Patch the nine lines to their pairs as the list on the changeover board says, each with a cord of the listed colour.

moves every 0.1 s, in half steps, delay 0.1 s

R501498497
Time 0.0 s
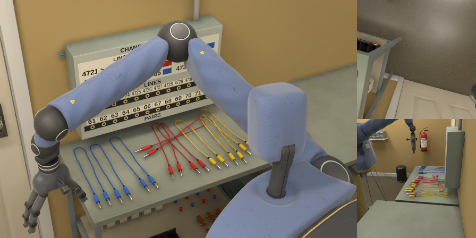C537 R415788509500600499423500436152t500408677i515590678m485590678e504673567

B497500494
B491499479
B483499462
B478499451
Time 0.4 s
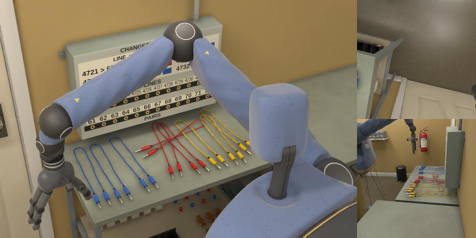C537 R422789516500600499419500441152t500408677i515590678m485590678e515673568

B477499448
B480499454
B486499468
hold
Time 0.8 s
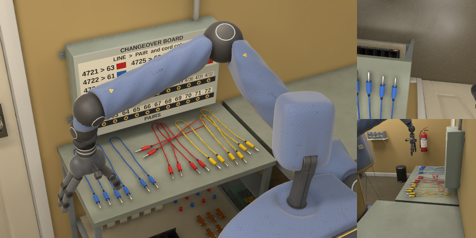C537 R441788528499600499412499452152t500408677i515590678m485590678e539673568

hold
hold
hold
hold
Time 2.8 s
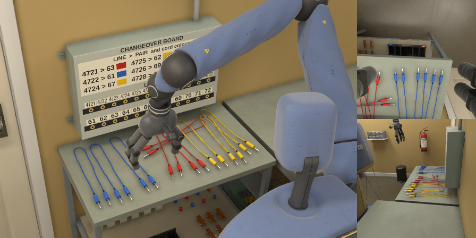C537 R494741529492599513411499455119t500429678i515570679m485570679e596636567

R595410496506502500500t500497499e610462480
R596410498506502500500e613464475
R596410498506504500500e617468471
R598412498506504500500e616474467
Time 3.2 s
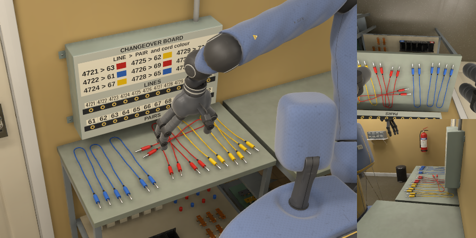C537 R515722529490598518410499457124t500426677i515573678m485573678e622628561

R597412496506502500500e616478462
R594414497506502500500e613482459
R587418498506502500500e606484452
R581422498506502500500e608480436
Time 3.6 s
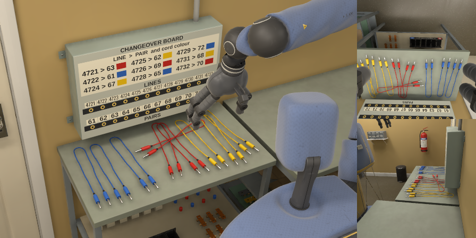C537 R537703529488597523409499458124t500426677i515573678m485573678e648624551

R574430496506502500500e605478422
R567434495504502500500e599482418
R554446496504502500500e580488430
R538462498e556492446
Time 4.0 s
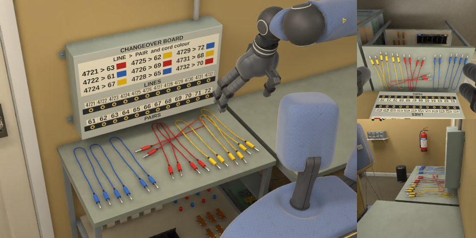C537 R552690528487595527409499459124t500426677i515573678m485573678e668620534

R519480499502502499500e529498469
Re511500489
hold
hold
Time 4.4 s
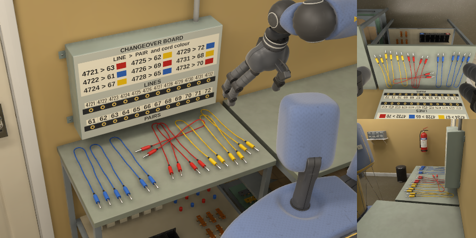C537 R554687529487595527409500459124t500426677i515573678m485573678e672619530

hold
hold
R500496494
R499496492
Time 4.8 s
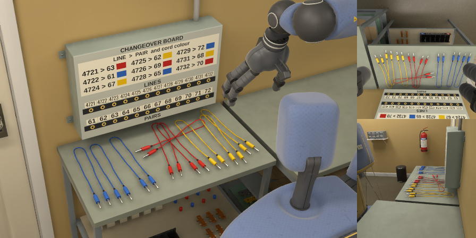C537 R555687528487595528409500459124t500426677i515573678m485573678e672619530

hold
hold
R497500499t500502500
R493510509499500498500t500511500i500491500m500491500e509502494
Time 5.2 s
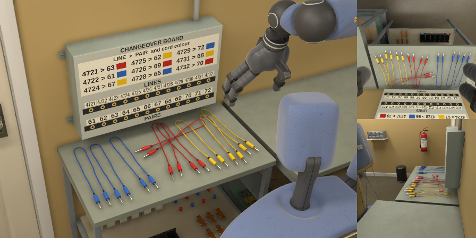C537 R554687528487595528409500459124t500426677i515573678m485573678e672619530

R487524522t500513500i500489500m500489500e510500492
R478544541497498499500t500510500i500489500m500489500e498512522
R470562559496496500500i500488500m500488500e486524557
R463576575495494498500t500503500i500490500m500490500e476532574
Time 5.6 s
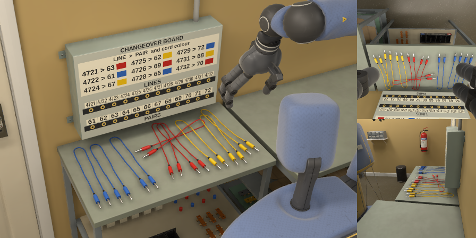C537 R550697538489596525409500458099t500438677i515560678m485560678e669620534

R463582579495494498500t500504500i500495500m500495500e470534576
R462584578496496500500t500507500i500497500m500497500e469536573
R462580578497496499500i500492500m500492500e468538571
R460582578497496499500t500499500i500498500m500498500e463542570
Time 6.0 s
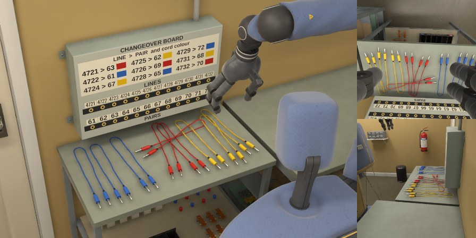C537 R542716556490597520411500455086t500444677i515553678m485553678e660627550

R461582580497496499500t500500499i500498500m500498500e463542569
R462584582497494499500t500501500i500503500m500503500e462544567
R461582580497494499500t500502500e461546563
R461582580497496499500e457546560
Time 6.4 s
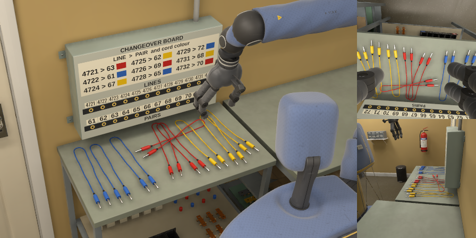C537 R533735575492598516412500452085t500445677i515552678m485552678e650635565

R461582580497496499500e456546558
R461582580497496499500e456548556
R461580580497496499500e454550553
R466572572497496499500e458546545
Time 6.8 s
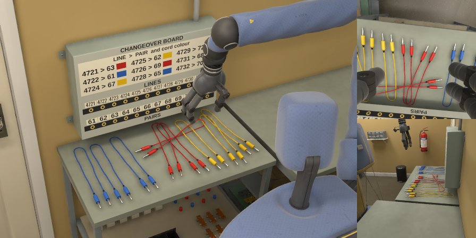C537 R525754594493599511414500449085t500445677i515553678m485553678e638645576

R469564564497496499500
R469562562499496498500e463556547
R465570570499496498500e455562548
R463580579497496499500e443558542
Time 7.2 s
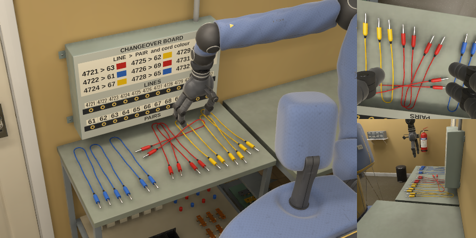C537 R518770609495600508415500447085t500445677i515553678m485553678e628656586

R460582583497496497500e438556538
R460580578497496499500e436558534
R463576575497496499500e439556531
R469562564499496498500
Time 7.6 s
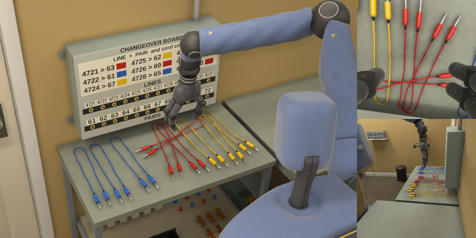C537 R510788627497600504417500444085t500445677i515553678m485553678e613667593

R477542544
R486524525501498502500e483540517
R495506509e497530514
hold
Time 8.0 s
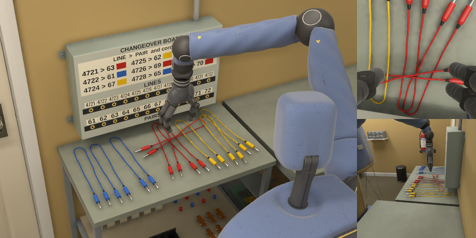C537 R507796634497600503418499443085t500445677i515553678m485553678e609674596

hold
R499496498502500499500
R497498497502496499500t500506500i500493500m500493500
R492498497500488500500t500512500i500488500m500488500
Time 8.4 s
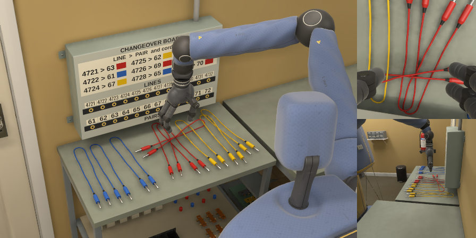C537 R507795634498600504419500442083t500446677i515552678m485552678e608674596

R488498492500474500500t500512500i500488500m500488500
R480500488500456500500t500512500i500488500m500488500e488518507
R473502485500444500500t500512500i500488500m500488500e482522509
R471504486500436500500t500512500i500488500m500488500e472508500
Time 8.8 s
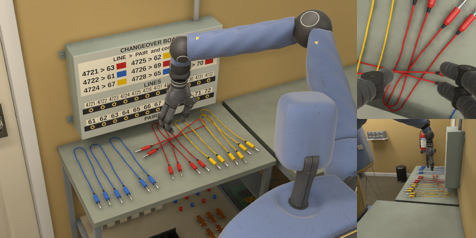C537 R503796633496600502440500420053t500461677i515537678m485537678e606675597

R467502483500430500500t500513500i500487500m500487500e467494492
R467502481500428500500t500503499i500498499m500498499e468500495
R467500483500430500500t500515495i500489497m500489497e474516504
R467502483500428500500t500505500i500495500m500495500
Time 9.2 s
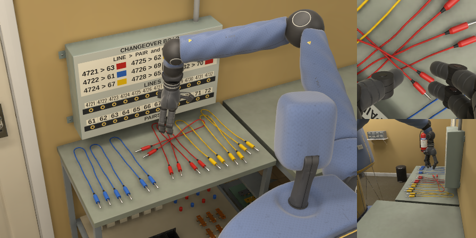C537 R496797629496600500491500400032t500473676i515527677m485527677e599675596

R468506485500428500500t500514496i500489497m500489497
R467502483501430502500t500496502i500502501m500502501e462500491
R469502482500432500500t500505499i500496499m500496499e470514499
R471500486500436500500t500494503i500503502m500503502e467512498
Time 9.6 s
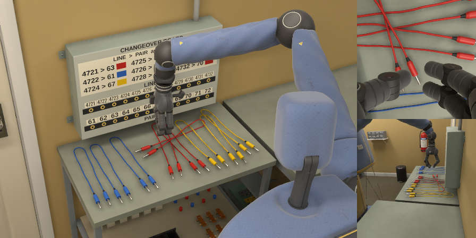C537 R489798626496600498544500410020t500479675i515521677m485521677e592675594

R474502489500444500500
R483500490500460500500
R488498492501476502500e488512503
Re499516507
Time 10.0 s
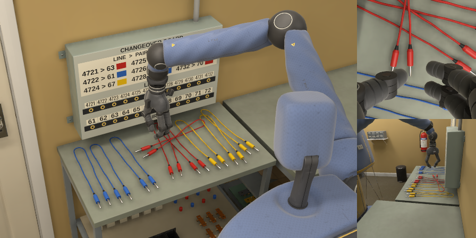C537 R484799625497600497570500429024t500476677i515522678m485522678e587674593

R499498498
hold
hold
hold
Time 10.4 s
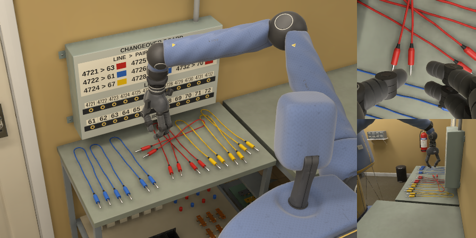C537 R484799625497600497570500429024t500476677i515522678m485522678e587675593

hold
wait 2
R498510501t500502499
R498528505501498502500t500506498i500497499m500497499
R497550508500498504500t500502500i500498500m500498500
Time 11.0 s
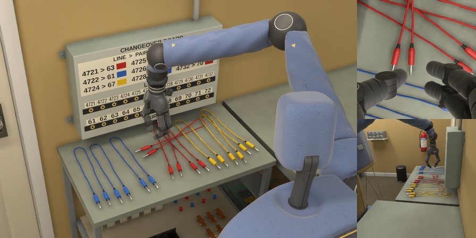C537 R484801625496600497570500429023t500477676i515522678m485522678e587677594

R496566510498500505500t500504499i500497499m500497499
R496572510498500505500t500508497i500493498m500493498
R496568506500498504500t500501500i500499500m500499500
R498550501t500504499i500497499m500497499
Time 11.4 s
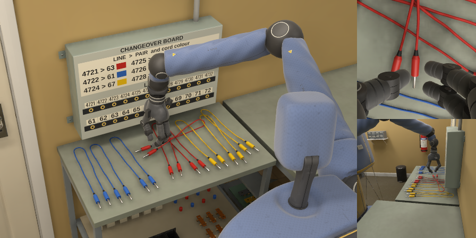C537 R483816628493600495571501430011t500484674i515517677m485517677e587688598

R499530498t500494503i500503502m500503502
R501520497
R501516497
R499508498t500498500i500501500m500501500
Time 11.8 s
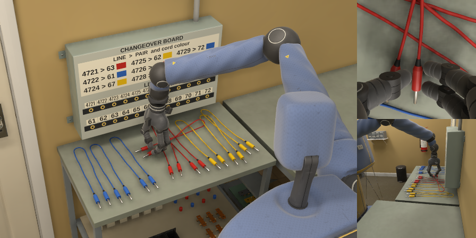C537 R483824628492600495571502430017t500480677i515519678m485519678e586692600

hold
Rt500506500i500495500m500495500
Rt500505500i500496500
Rt500505500i500496500m500495500
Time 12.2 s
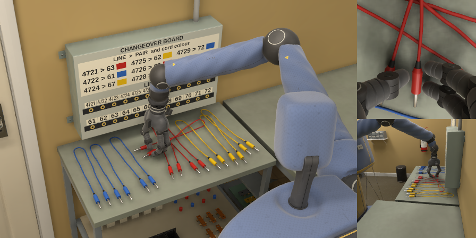C537 R483824628493600495571502430014t500481677i515518678m485518678e586692600

Rt500505500i500496500m500494500
Rt500501500m500499500
Ri500496501
Rt500504498i500499499m500496498
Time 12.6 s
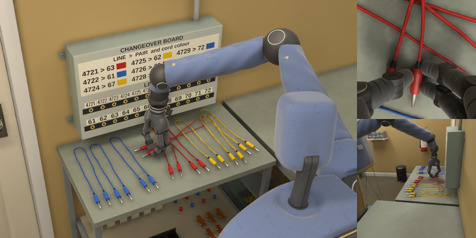C537 R483824628492600495571502430008t500484677i515514678m485515679e586692600

Rt500507497i500498499m500494498
hold
Rt500506498
hold
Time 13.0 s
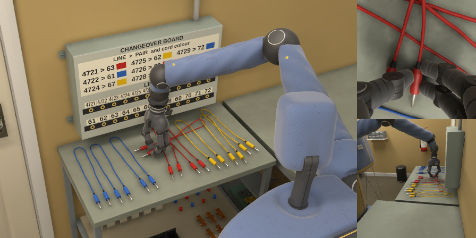C537 R483824628493600495571502430006t500485676i515514678m485514678e586692600

Ri500497499
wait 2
R499486496502502499500
R500470496501504497500
R507450495500506496500e496470489
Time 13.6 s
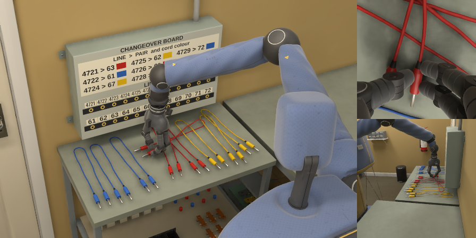C537 R483823628493600496571502429001t500488675i515513677m485512678e586691599

R517434495502512495500t500502499m500497499
R542420492502522495500t500502499i500498499
R567414490500532496500t500501502i500498501m500498501
R586416494499542498500t500500502
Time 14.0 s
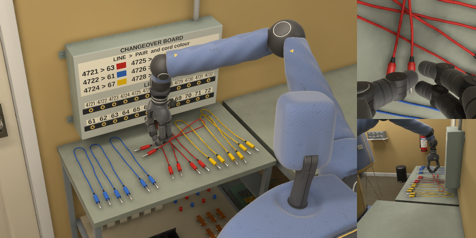C537 R490808627496600498561501421000t500491674i515511676m485508677e596680597

R593426495497550499500t500500502m500498501e597470500
R588442506497560499500i500497501
R574460514499564498500t500504498i500497499m500497499
R539482510499540498500t500510496i500493497m500493497
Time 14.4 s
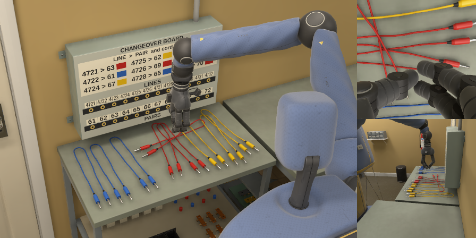C537 R509793628495600499524501403000t500491676i515509678m485507678e617676597

R510494503t500515493i500489495m500488495
Rt500512494i500491496m500490495
R499498496499500498500t500505498i500497499m500495498
Rt500499501i500502501m500499500
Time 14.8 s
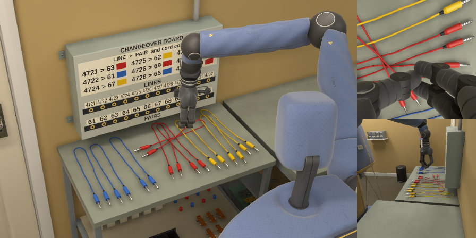C537 R512792629495600499513500401000t500495675i515506677m485505677e618676598

Rt500499500m500499500
Rm500499500
Rm500499500
Ri500499500
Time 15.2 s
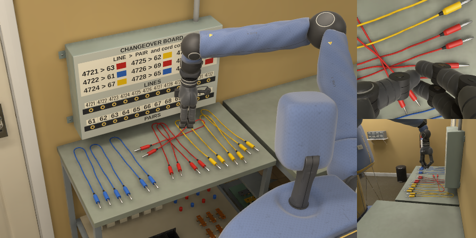C537 R513792629496600499512500401000t500493676i515508677m485506678e618676598

R488500496500494500500t500499500i500501500m500501500
R473504496500484500500t500492501i500507501m500507500
R447512495500470500500t500485501i500513501m500514500
R421520495502454499500t500485501i500514500m500515500
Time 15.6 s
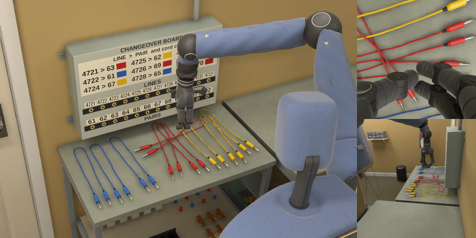C537 R506794629496600498525499403004t500486676i515513678m485512678e611676598

R405524495502444499500
R401524494500444500500i500505500e390508483
R421518495501454502500
R446512494503466501500
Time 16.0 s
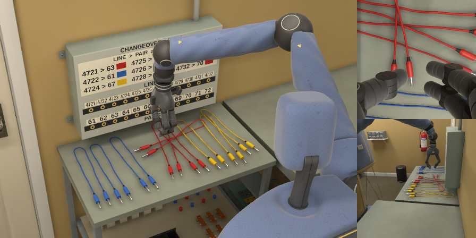C537 R486800628497600497561499421023t500476677i515522678m485522678e589677594

R471504497503480501500
hold
R499498498
hold
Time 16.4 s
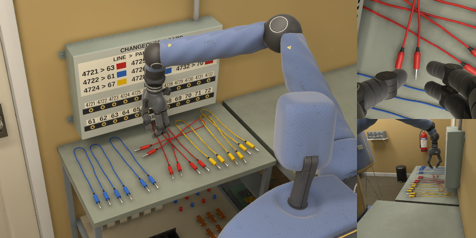C537 R483801628497600497568500427024t500476677i515523678m485522678e584678593

hold
hold
R499510496t500501500
R498528494t500505498i500497499m500497499
R498552494503500501500t500502500i500498500m500498500
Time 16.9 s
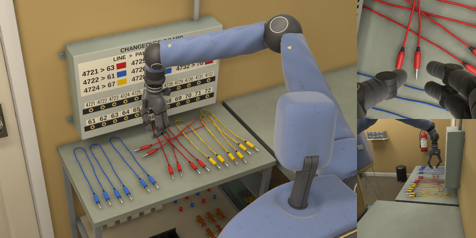C537 R482803628497600497568500427023t500477677i515523678m485522678e584680594

R498568494504502500500t500504499i500496499m500497499
R497574493504502500500t500508497i500494498m500494498
R497566493t500499500i500500501m500500501
R498548494t500496501i500502501m500502501e490532508
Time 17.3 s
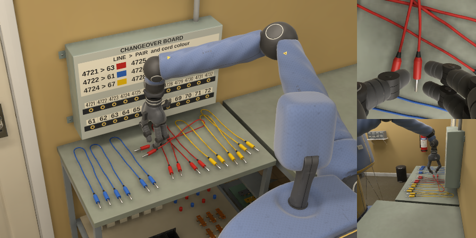C537 R482818627497600500567502426012t500484675i515518677m485518677e582689597

R499532496e491522506
R499520496
R501516497
R499512498t500503500i500497500m500496500
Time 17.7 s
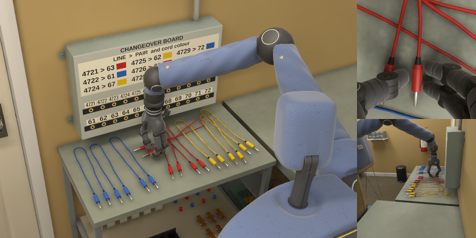C537 R482825627497600500567502426019t500478676i515520677m485520678e581691598

Rt500504500i500497501
hold
Rt500504500i500497501m500496500
R501512497t500504500i500497501
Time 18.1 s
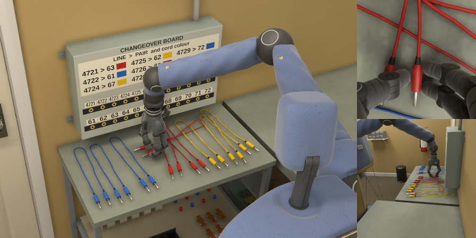C537 R481825627497600500567502426014t500481676i515518677m485517678e580692598

Rm500496501
Rt500499501i500497501m500500501
Rt500499500i500497501m500501500
Rt500504499i500499500m500498499
Rt500510496i500495498m500494497
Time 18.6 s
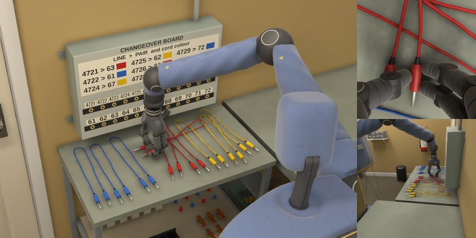C537 R482825627497600500567502426011t500482676i515515677m485515678e580691598

Rt500515494i500491496m500489496
Rt500515494i500490497m500489496
hold
Ri500491497
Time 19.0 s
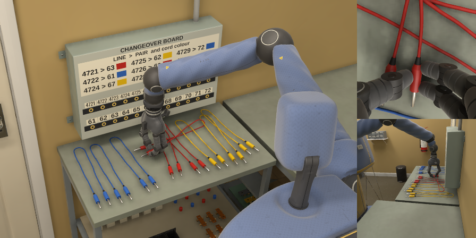C537 R481825627497600501567503426007t500484676i515514676m485514677e581692598

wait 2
R501496497
R503482497498502501500
R509456496496506501500
R520432496496512500500
R542416498497522499500
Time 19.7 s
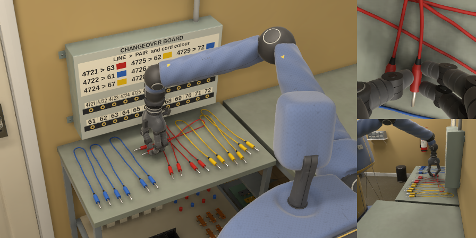C537 R483819627496600499565501424007t500485676i515515677m485514677e585687598

R566412499497530499500e571458500
R585416503498538501500e591458501
R594424508497546499500
R588442517497558499500
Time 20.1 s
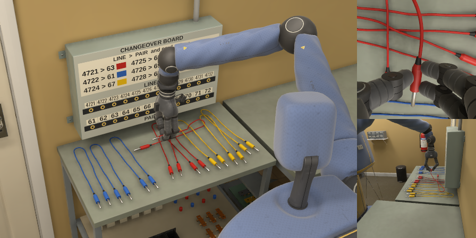C537 R499801628495600499543501410007t500485676i515515677m485514677e606678598

R577460525499568498500
R564474531499572498500
R554486532499574498500e542514507
R547490533499574498500
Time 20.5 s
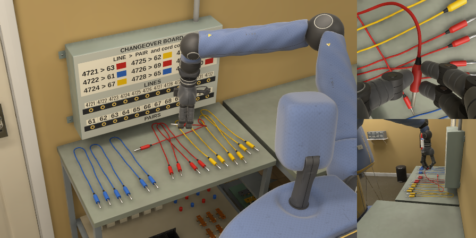C537 R515793634495600500492500400007t500485676i515515677m485514677e621679599

R546490534501572497500
R544492536502572499500
R539496543500572500500e521522509
R521504552500566500500e493522509
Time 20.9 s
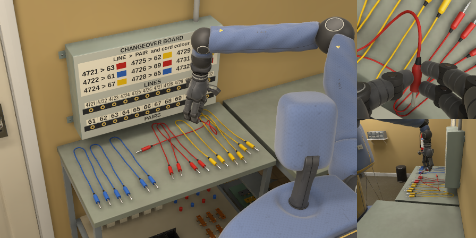C537 R526792643496600503440500420007t500485676i515515677m485514677e629683600

R500514560502560499500
R488516550502540499500
R484510536502522499500
R491504514502510499500
